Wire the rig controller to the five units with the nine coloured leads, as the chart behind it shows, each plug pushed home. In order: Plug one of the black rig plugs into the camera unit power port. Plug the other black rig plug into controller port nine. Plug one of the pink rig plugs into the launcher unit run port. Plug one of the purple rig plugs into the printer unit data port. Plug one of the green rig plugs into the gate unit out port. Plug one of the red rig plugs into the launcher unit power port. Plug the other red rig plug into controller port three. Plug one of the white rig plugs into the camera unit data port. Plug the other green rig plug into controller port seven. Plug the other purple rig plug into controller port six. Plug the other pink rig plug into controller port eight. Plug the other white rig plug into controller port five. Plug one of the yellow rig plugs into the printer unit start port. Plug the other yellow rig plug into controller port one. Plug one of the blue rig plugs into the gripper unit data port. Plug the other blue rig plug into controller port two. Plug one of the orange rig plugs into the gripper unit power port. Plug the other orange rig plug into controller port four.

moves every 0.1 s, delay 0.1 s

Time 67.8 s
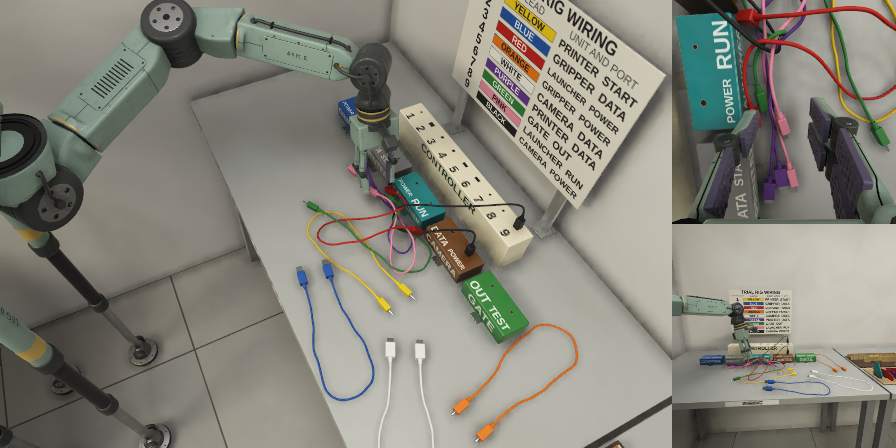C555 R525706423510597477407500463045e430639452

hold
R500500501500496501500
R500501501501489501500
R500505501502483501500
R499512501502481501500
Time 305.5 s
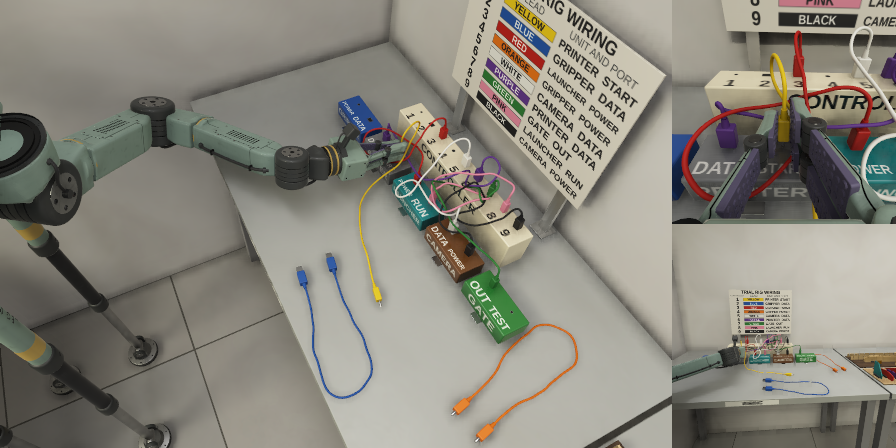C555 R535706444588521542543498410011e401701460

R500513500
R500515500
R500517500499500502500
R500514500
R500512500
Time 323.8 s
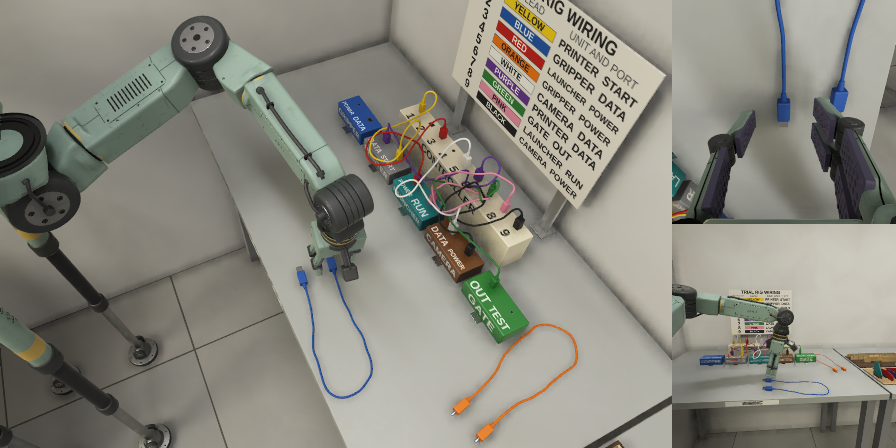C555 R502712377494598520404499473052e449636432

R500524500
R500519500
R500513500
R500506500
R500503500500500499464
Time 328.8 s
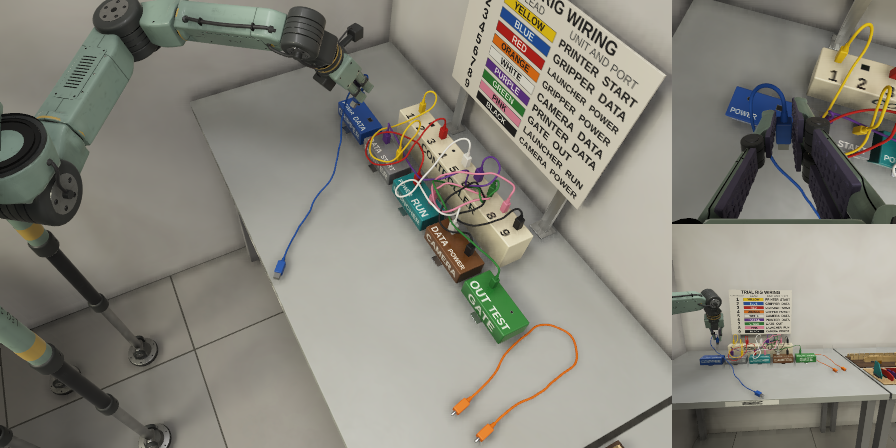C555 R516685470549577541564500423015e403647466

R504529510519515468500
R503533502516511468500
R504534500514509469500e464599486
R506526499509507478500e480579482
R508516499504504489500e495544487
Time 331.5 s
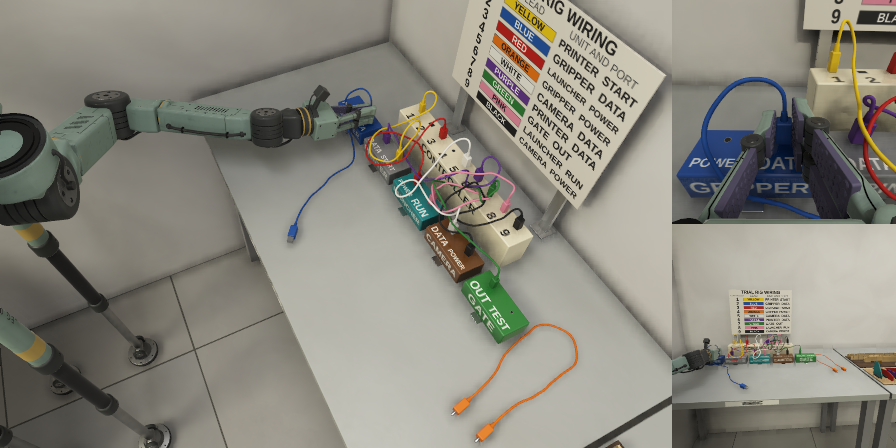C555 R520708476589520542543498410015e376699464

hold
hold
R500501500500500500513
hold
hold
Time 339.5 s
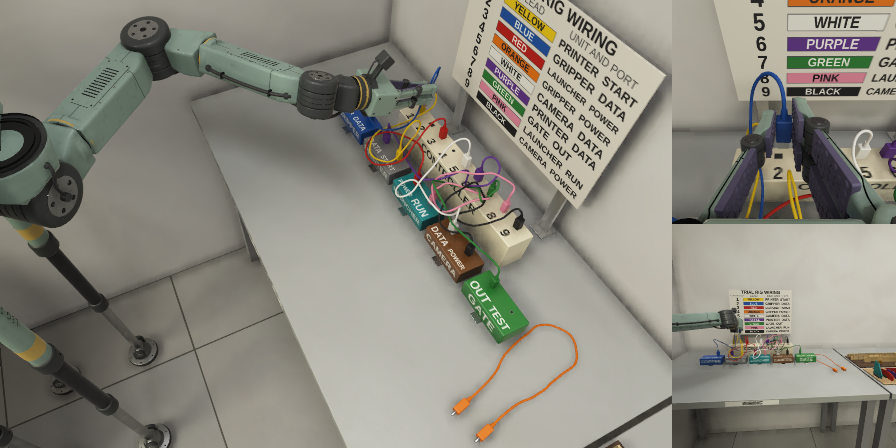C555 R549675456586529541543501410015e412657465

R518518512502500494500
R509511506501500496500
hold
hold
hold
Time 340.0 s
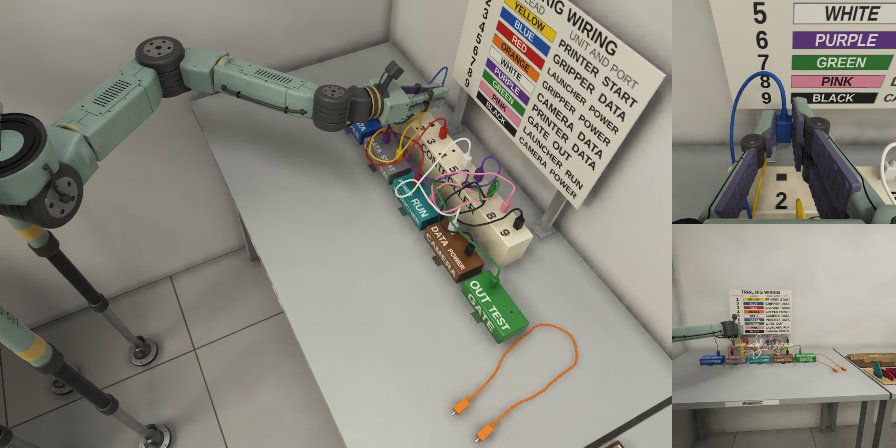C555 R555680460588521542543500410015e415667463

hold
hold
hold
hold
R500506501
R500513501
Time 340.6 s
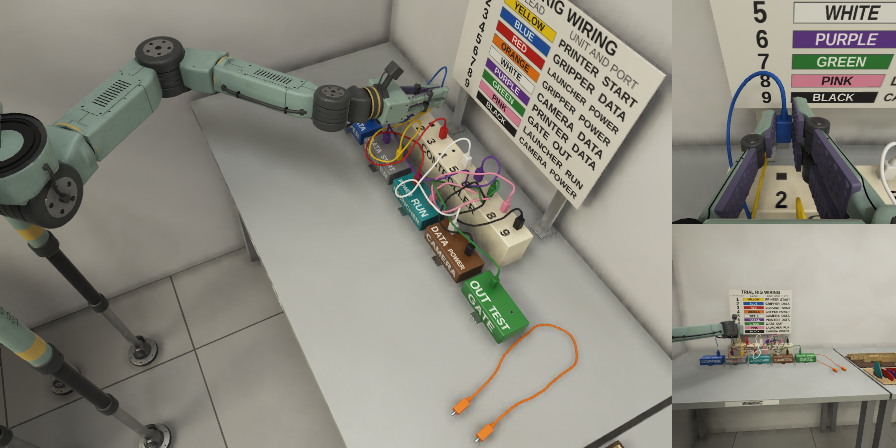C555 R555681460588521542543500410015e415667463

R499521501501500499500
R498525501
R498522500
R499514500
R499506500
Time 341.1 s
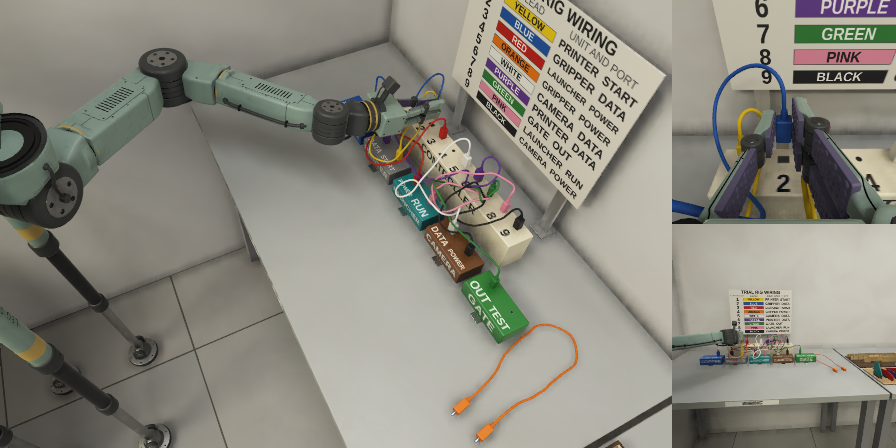C555 R554690460588520542543501410015e415674463

hold
hold
hold
R500504499
R499508499
R499512499
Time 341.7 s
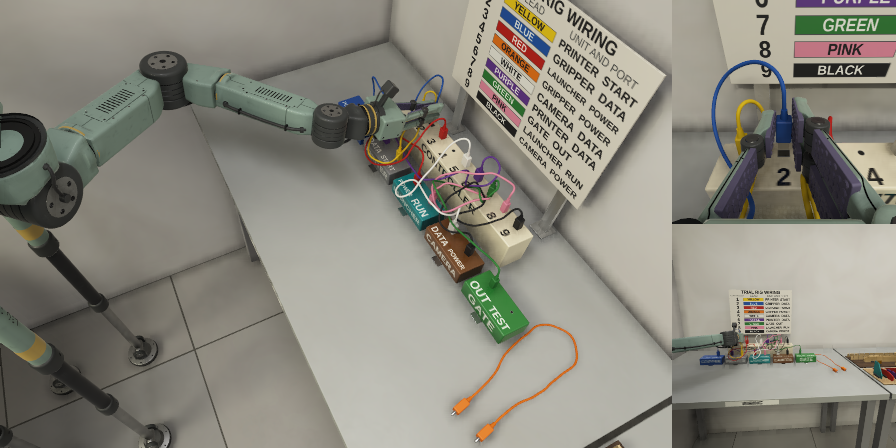C555 R554692460588520542543501410015e414675463

R500511500
R500511500
R500513500
R500516500499500501500
R500517500
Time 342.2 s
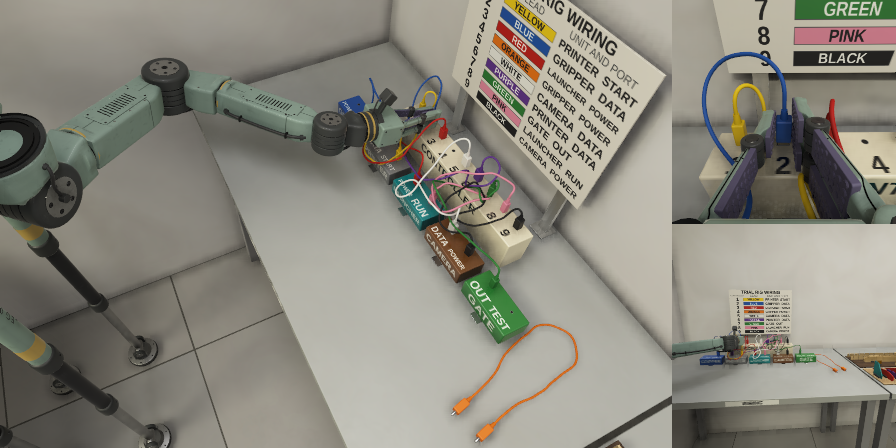C555 R554696460589519542543501410015e414679463

hold
hold
R501506500
R501501500
R501500500
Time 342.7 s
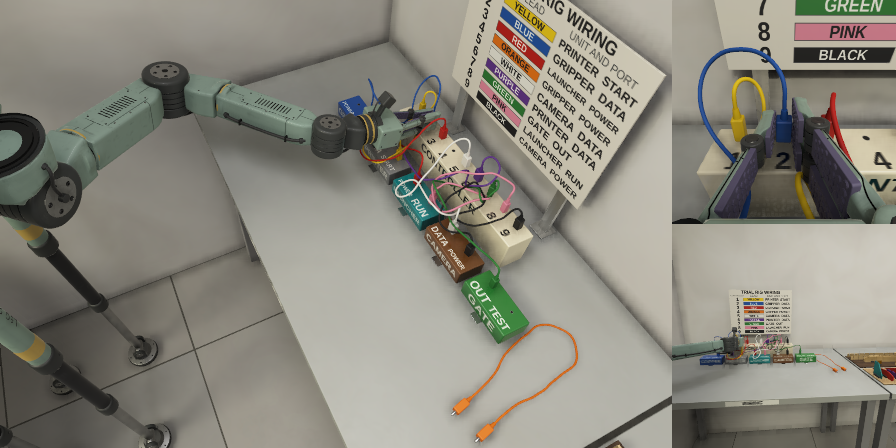C555 R554698460589518542543500410015e414681462

hold
hold
R500501500500500500513
hold
hold
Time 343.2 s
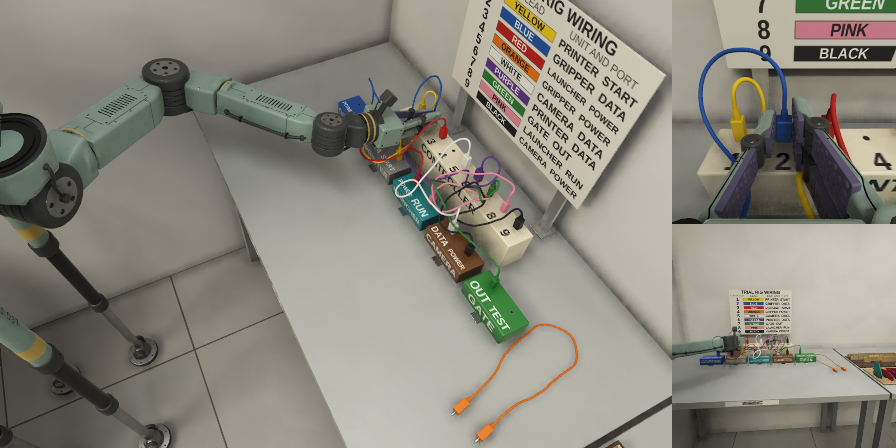C555 R554697460588520542543500410015e414679463

R499500500
R492499497
R485495493499500502500
R481486492495500511500
R481477492490500521500e496450507
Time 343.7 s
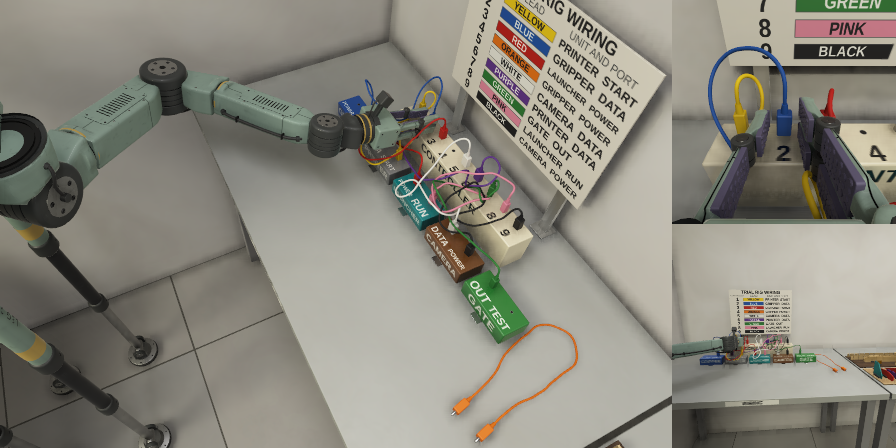C555 R551697459588521542543500410028e412679464

R483471492487499527500e506454501
R485471491485499531506
R490471490484499533500e529453485
R493470488483498534500
R494472481481497535500
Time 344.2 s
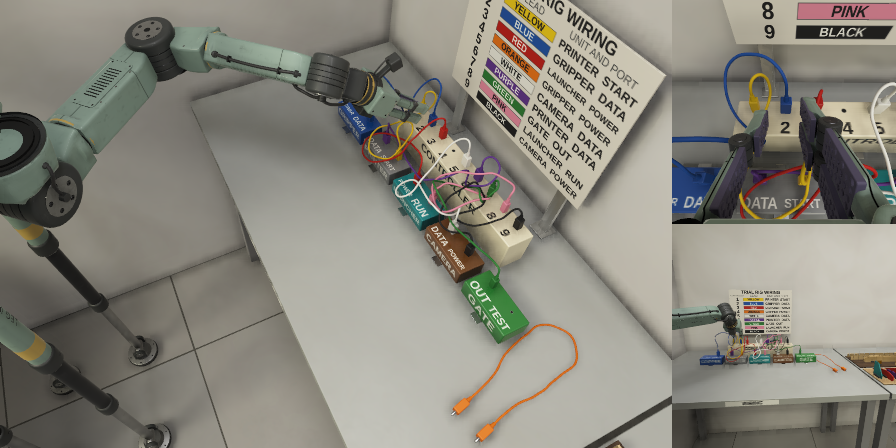C555 R543684455568565534545501411034e416655463

R491474473482495533500
R485480460484495529500
R479488449487495522500
R475495443491495516500e517490482
R473498441493496514500e511494487
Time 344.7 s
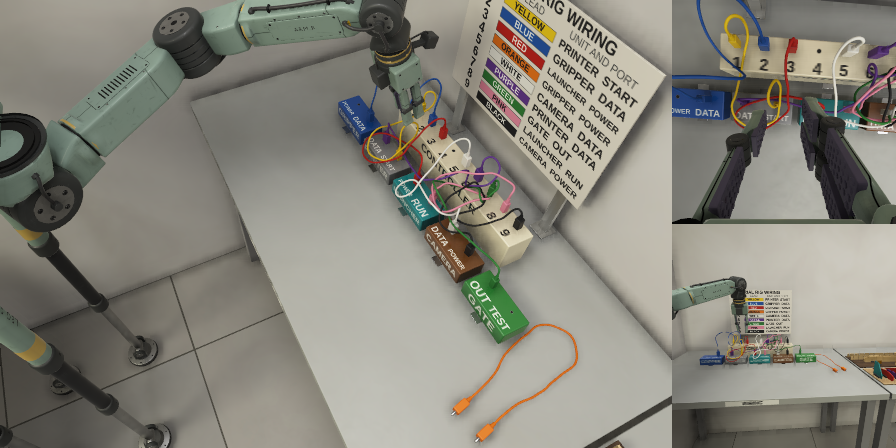C555 R536673439523597512551499414034e437641446

R472500442493496512500e510496490
R473500441492496511500e505491491
R472500442493496511500e506489490
R472500442493496511500e509495489
R473501441492496511500e511502489
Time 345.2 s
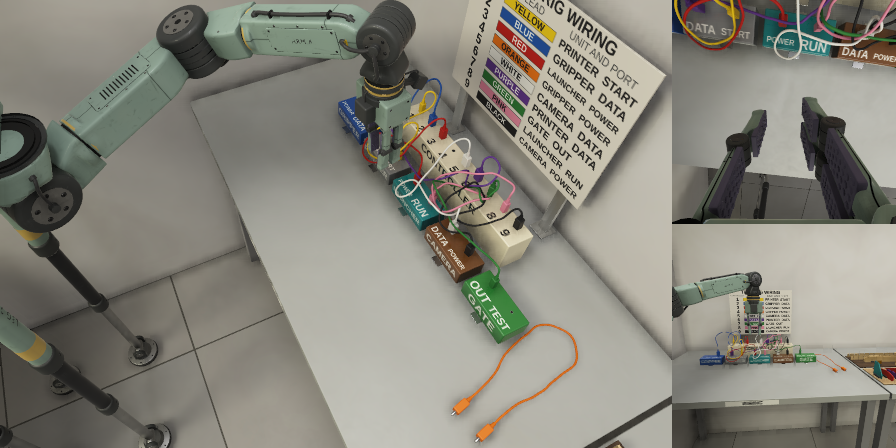C555 R522672409502600501556500417034e441637441

R473501441492496511500e510502489
R476500448493496510500e507494489
R480500458494497508500e505493491
R487501472495498505500e503497495
hold
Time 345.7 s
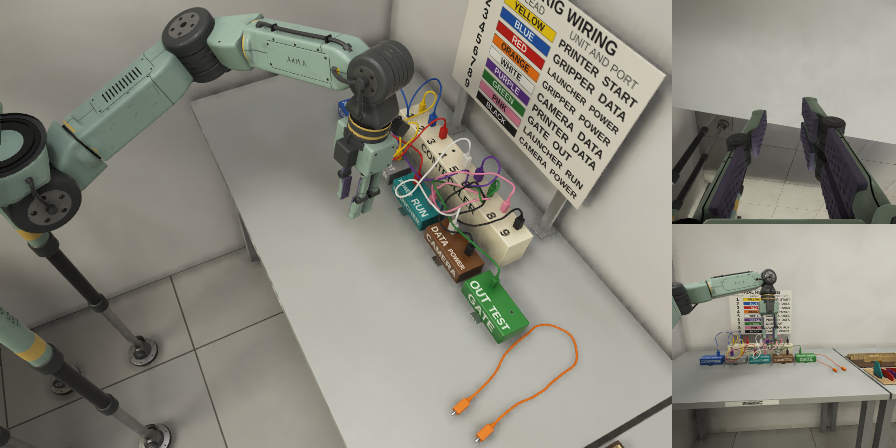C555 R510672382486598489561500421034e445635436

R499501497499499501500
R501500500
hold
hold
B501498501
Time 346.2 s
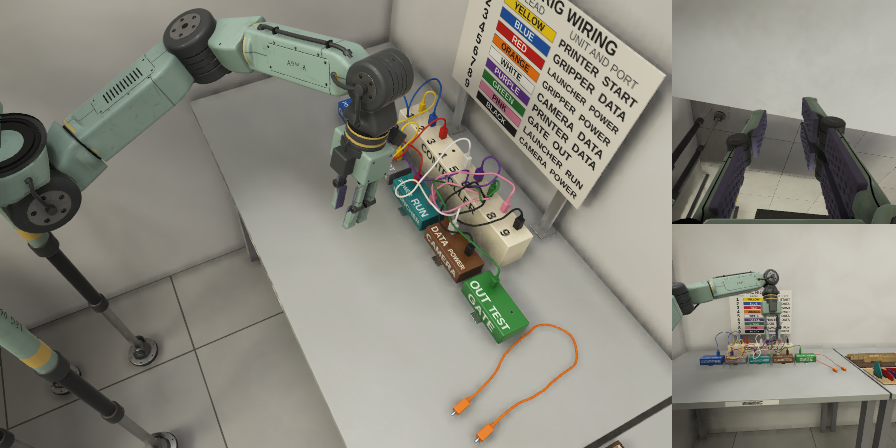C555 R508672379484598487562500422034e445635436

B503492503
B506484506
B509476509
B512470511
B514465514
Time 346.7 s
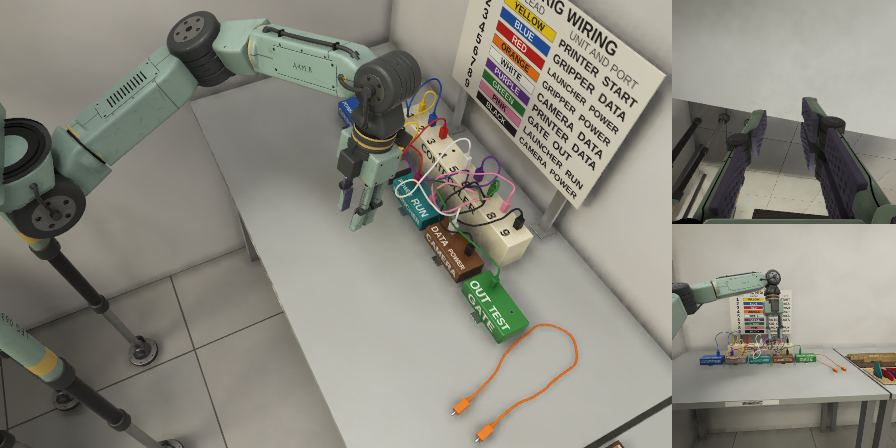C555 R512672377484598486563499422034e448635433

B515462515
B516460516
B516459516
B516461515
B514464514
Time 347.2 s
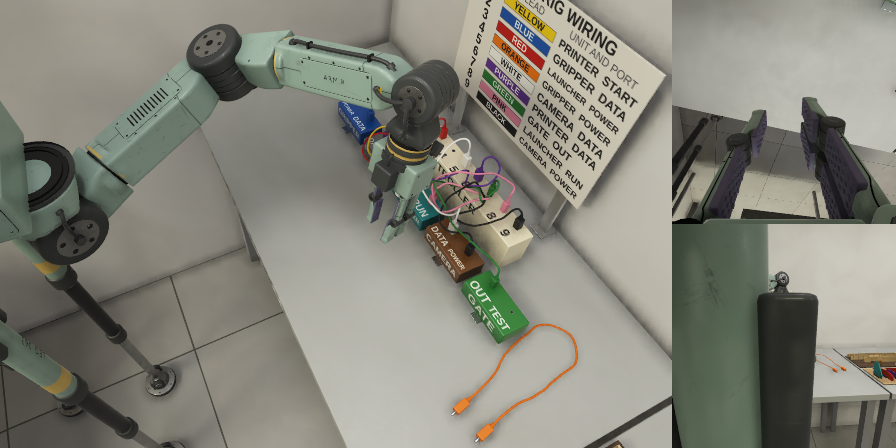C555 R525672371485598486567499426034e458635424

B512469512
B510474511
B507482507
B504489504
hold
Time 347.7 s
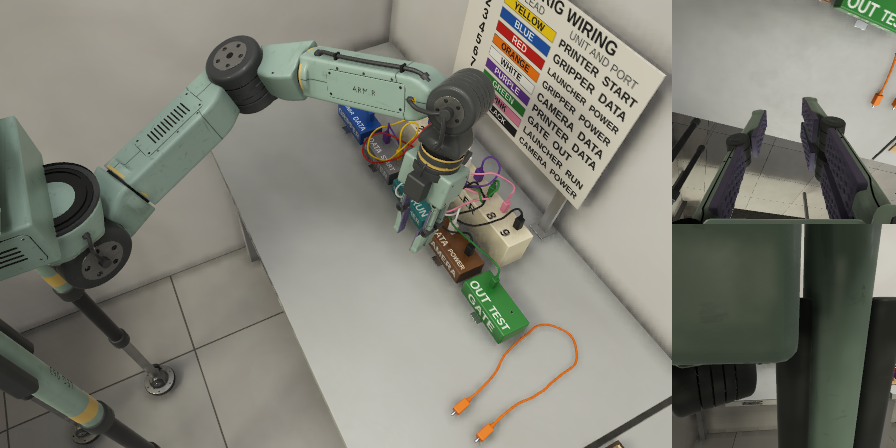C555 R535672367485598485570500429034e466635417

hold
hold
hold
hold
hold
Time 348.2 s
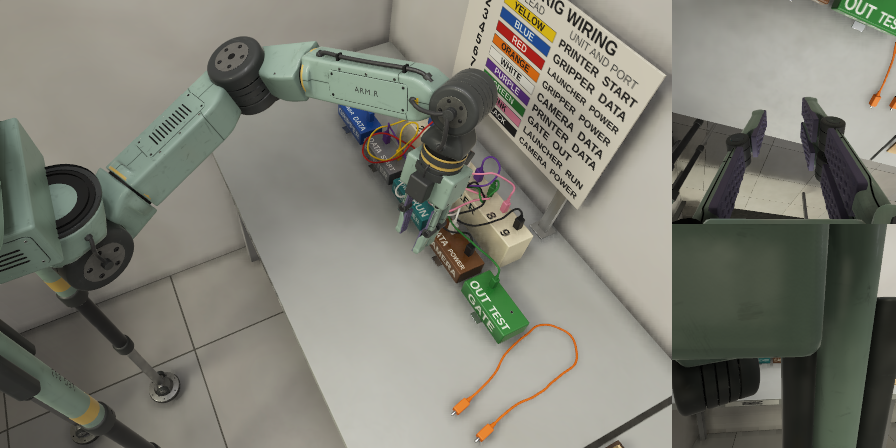C555 R536672367486598485570500429034e467635416

hold
R505505490500501500512
R510511478
R517519463500502500500e522507479
R521524456500503500500e527509472
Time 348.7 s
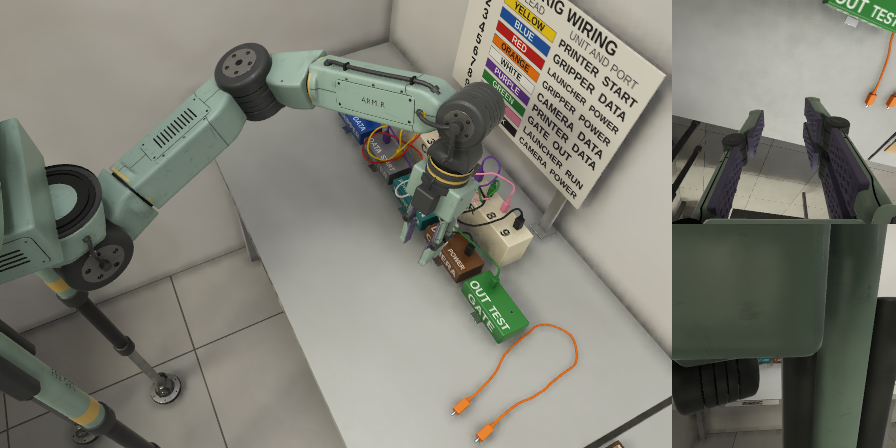C555 R538675361485598485570500428043e470636414

R522526452500503500500e531511466
R523527449500503500500e530513463
R523526450500503499500e528512461
R523527449500504499500e527515457
R522528452500503499500e523515457
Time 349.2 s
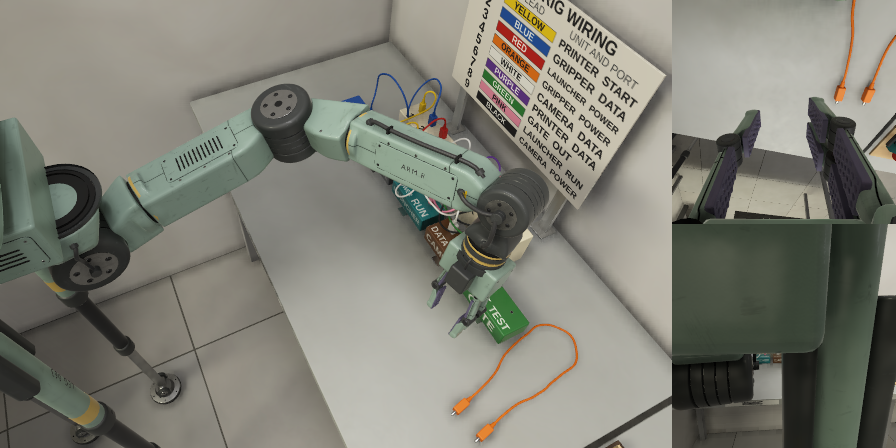C555 R550689336484598486565500424046e485642396

R521530455500502499500e520517458
R518533461500502499500e516517462
R515536468e512517468
R511533477
R507524487
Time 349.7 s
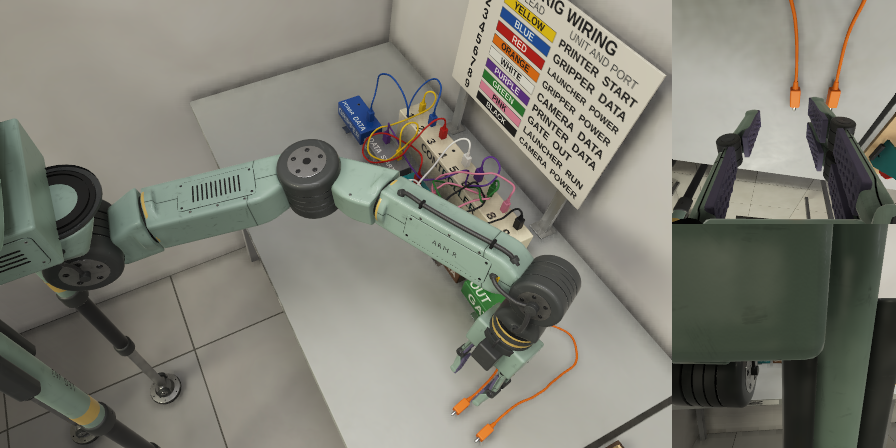C555 R559705316483598487562501422046e494650375

R504512494
hold
hold
R500500501
hold
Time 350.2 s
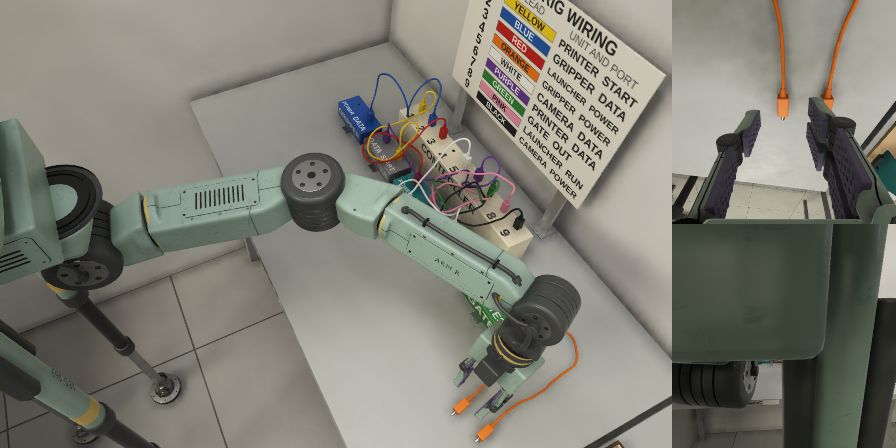C555 R560710313484598487562500422046e496654372

hold
R500507500500500500488
R500515501
R500523501
R501525501
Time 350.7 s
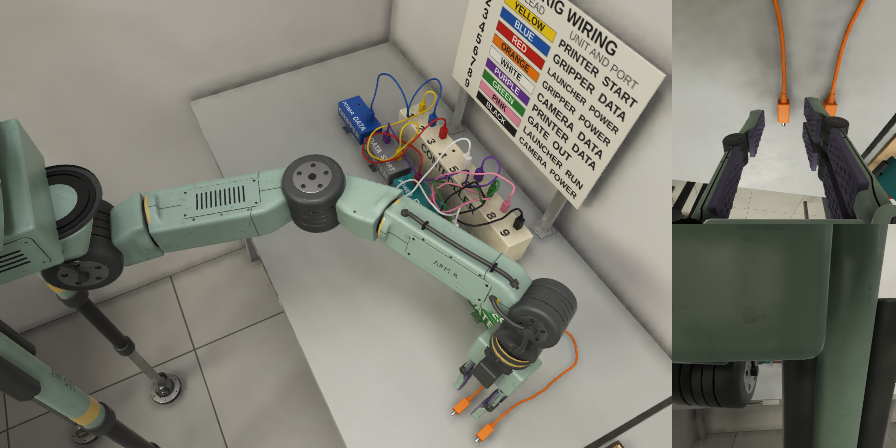C555 R561714314484598487562500422034e496655372

R500521500
R500513500
hold
hold
hold
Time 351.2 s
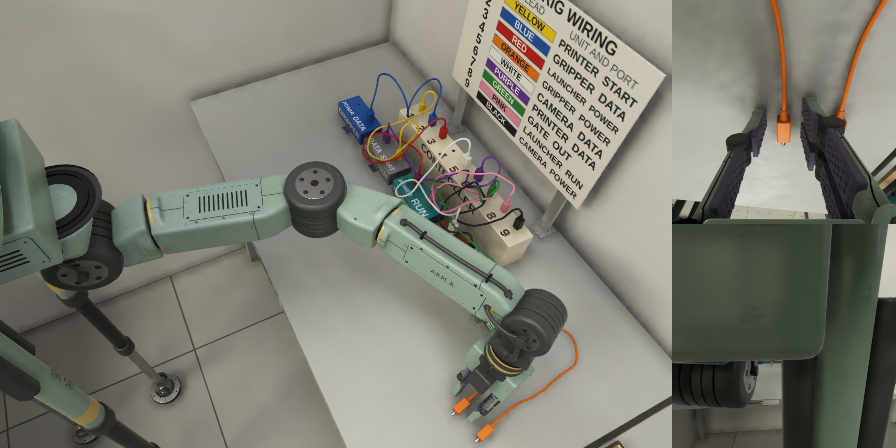C555 R561720314484598487562500422034e496660373

R500503500500500500466
hold
hold
hold
hold
R499502501501500501500
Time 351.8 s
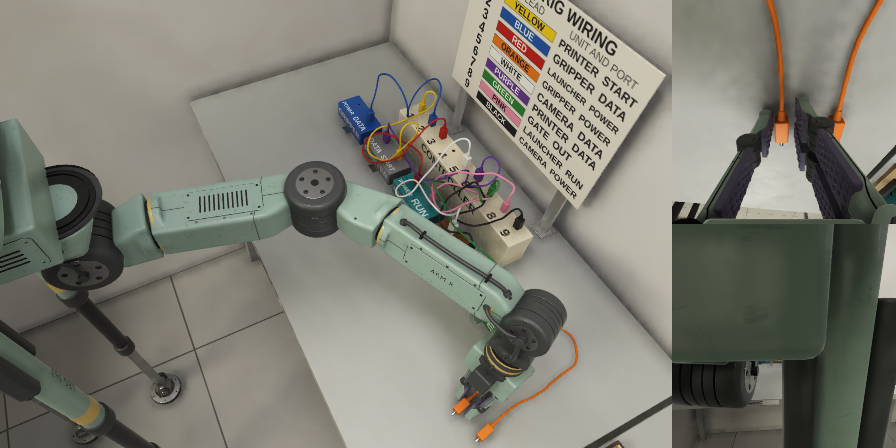C555 R561721313485598486562499422016e496660373

hold
hold
R500500501
R500490501e500491498
R500478501
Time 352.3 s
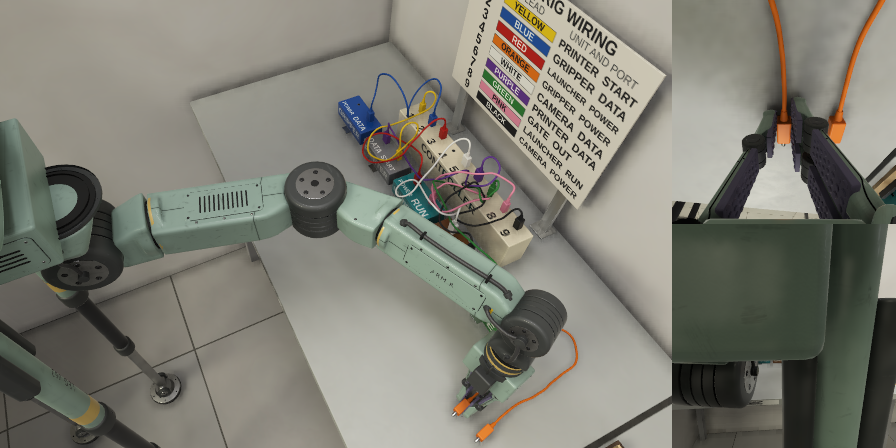C555 R561721313484598487562499422013e496660373

R500469500
R499470500
R500481500
hold
hold
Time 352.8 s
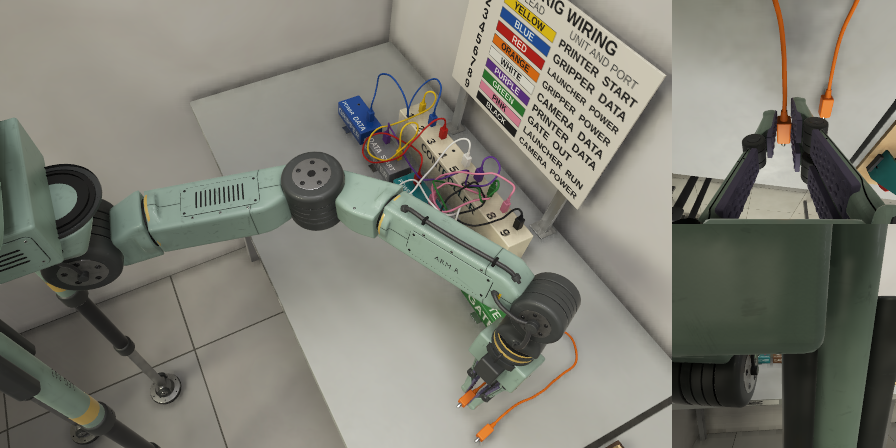C555 R561709314484598487562500422013e496654372

hold
R488494498502501498500
R476486497503501496500e493484522
R463477495505502493500e488475530
R454473495506502492500e486470529
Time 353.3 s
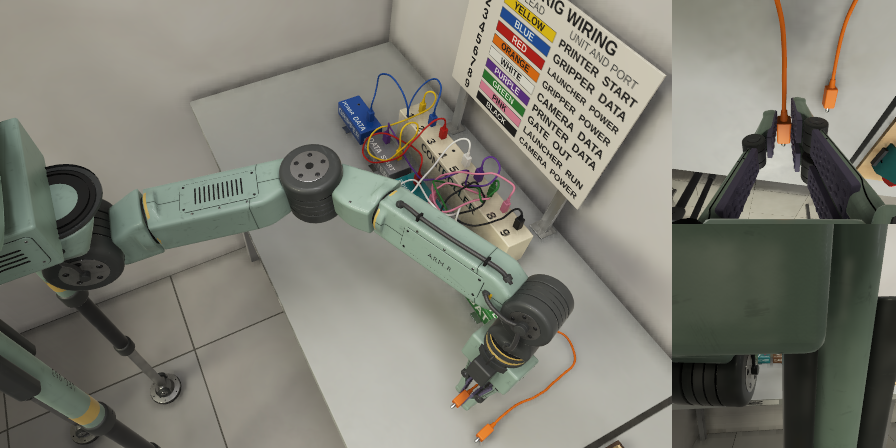C555 R556706313487599490561500421013e494651376

R448472497507502492500e483469529
R446472504507501492500e481468527
R450476518507499492500e477471531
R453480532507497493500e471474538
R460486546505496495500e471492545
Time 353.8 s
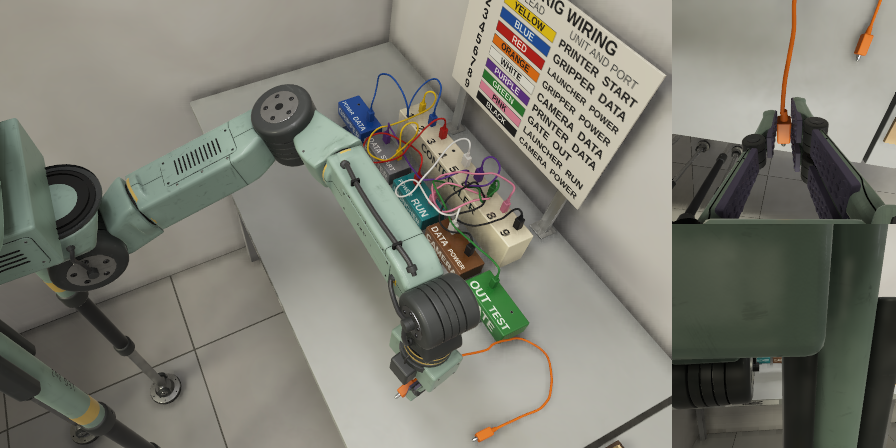C555 R531693314503600501560499420013e485635392

R466490556504495496500e468503549
R471494560504494497500e463503548
R472495562505494497500e456498547
R472495560504494497500e453497542
R472495562504494497500e447498541
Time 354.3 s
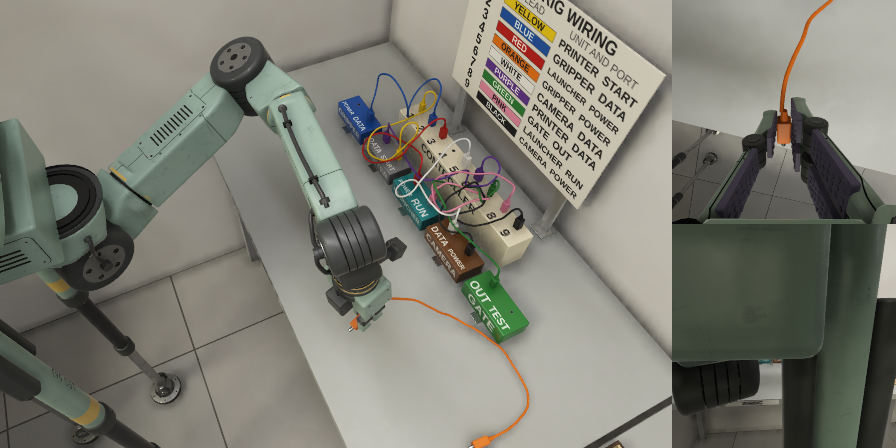C555 R514688341512599510566499425013e466633416

R473495561505494497500e445500537
R473495562505494497500e442503533
R475495563505494496500e439503528
R478496563505495496500e434499523
R481497563506495496500e436500517
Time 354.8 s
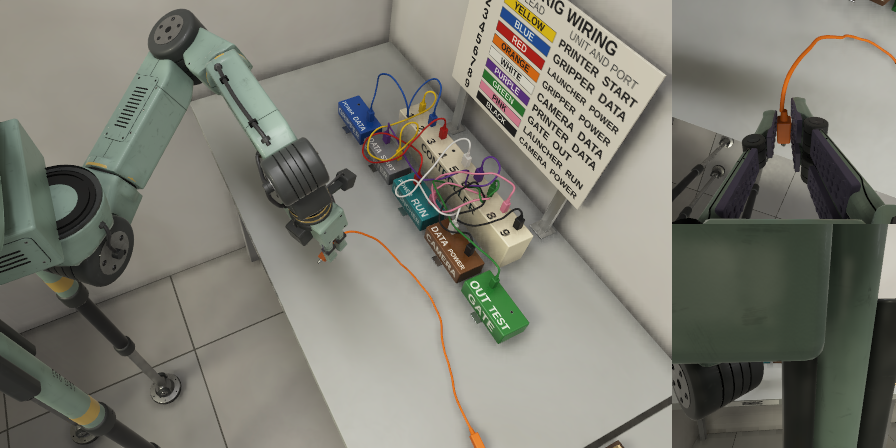C555 R500685372518597518574499432013e437634434

R484497563507495495500e440506513
R488498565508496495500e443511510
R490498565508497494500e445513506
R493499566509497494500e450514503
R495499565509497493500e455514500
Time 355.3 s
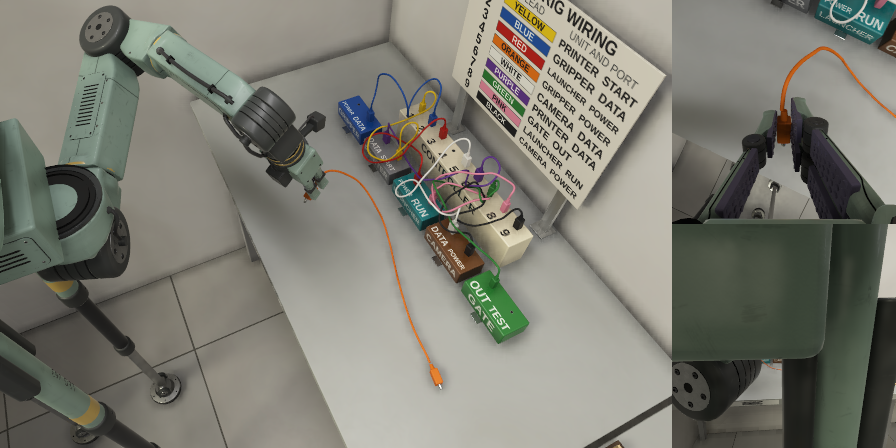C555 R492684405524592530578500438013e406638441

R497500565510497493500e459513498
R497500566510498493500e461515497
R497500566510498493500
R498501564510498493500e471526498
R502504563512498491500
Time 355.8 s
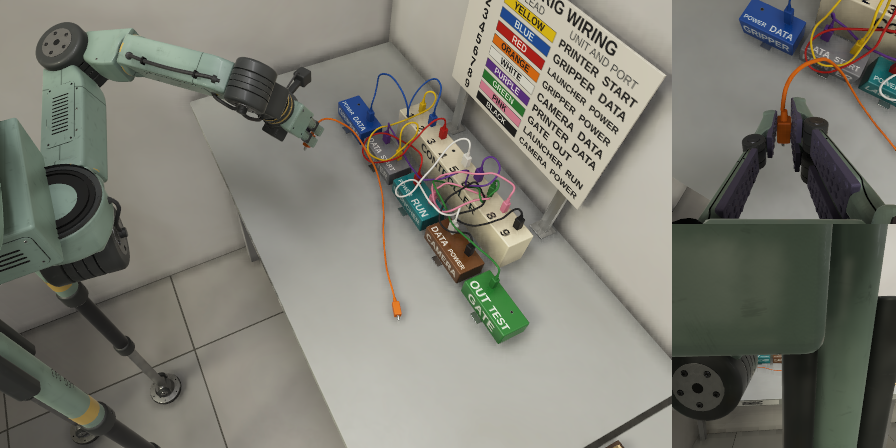C555 R490684438533583545581500441013e385646440

R507507560515498489500
R514512551519499487500
R521517542523501484500
R528522533525502482500
R531524526526502481500
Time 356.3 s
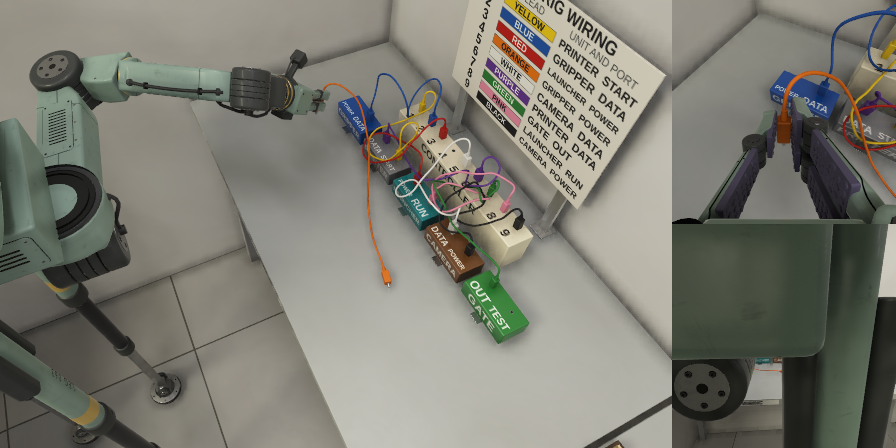C555 R494689466546559566582500443013e377660439

R528521518522502483500
R522516511517502487500
R512509505510501493500
R505504501
hold
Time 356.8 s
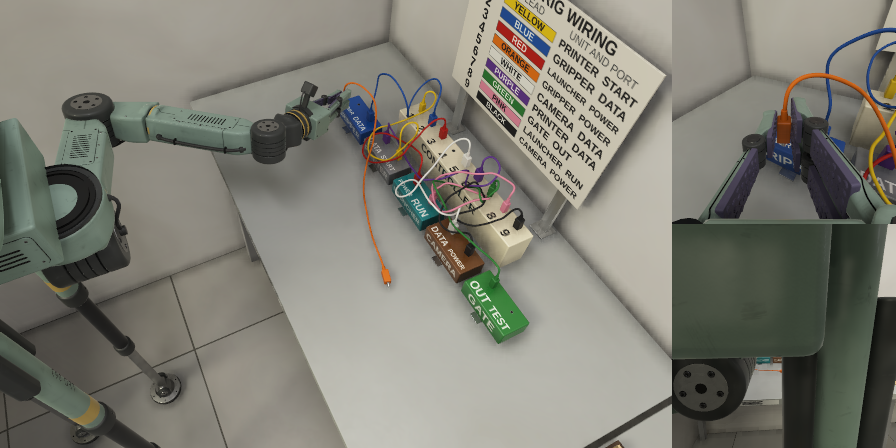C555 R505698475557522579581500441013e380682439

R501500500
R502501501
R504503504
R507506509
R511510515
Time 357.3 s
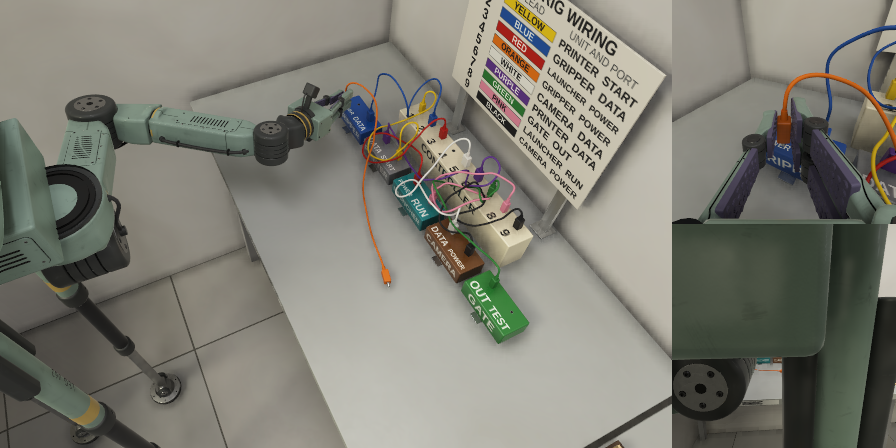C555 R507699477557522579581500441013e381683439

R515512519
R516512521
R515509519501500499500
R510505515
R507503509
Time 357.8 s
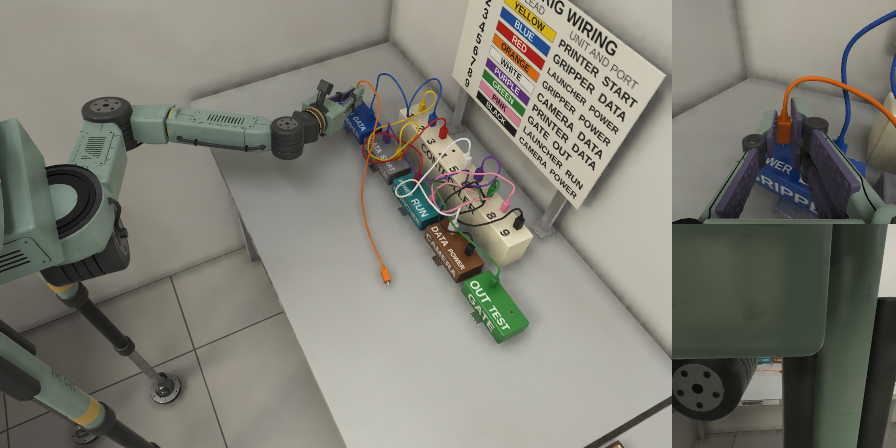C555 R514704486558521579581500441013e388685440

hold
R501500501
hold
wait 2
R500503501
R500507501
